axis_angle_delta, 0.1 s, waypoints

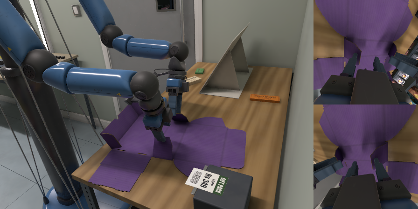R 556 -71 77, -2 41 -91, 3 -91 -41, 50. L 550 56 76, 1 -41 -91, 4 -91 41, 50. Base. Camera 828 -642 513, -40 79 -47, 91 40 -10

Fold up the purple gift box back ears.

right position: 0.0 1.7 -2.7; rotation: 1.00 0.06 0.00 6.7
left position: 0.2 -1.8 -2.6; rotation: -0.99 -0.11 0.00 6.6
base: 0.0 0.0 0.0
